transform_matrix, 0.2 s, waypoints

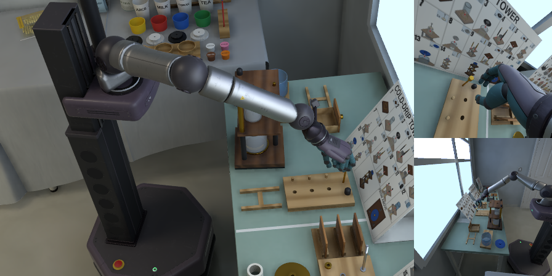R 752 -106 133, -1 1 -100, 100 -6 -1, 29, tips 15 25 124, 24 69 125, 6 69 126, -10 40 66, -21 39 59. Base. Camera 726 -1293 1490, -21 66 -72, 97 20 -10
matrix: 0.059 0.998 -0.009 0.752 0.998 -0.059 0.009 -0.106 0.009 -0.009 -1.000 0.133; gripper: 0.029; thumb: 0.015 0.025 0.124; index: 0.024 0.069 0.125; middle: 0.006 0.069 0.126; ring: -0.010 0.040 0.066; little: -0.021 0.039 0.059
base: 0.000 0.000 0.000

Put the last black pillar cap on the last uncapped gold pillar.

matrix: 0.155 0.988 -0.003 0.786 0.988 -0.155 -0.001 -0.117 -0.002 -0.003 -1.000 0.091
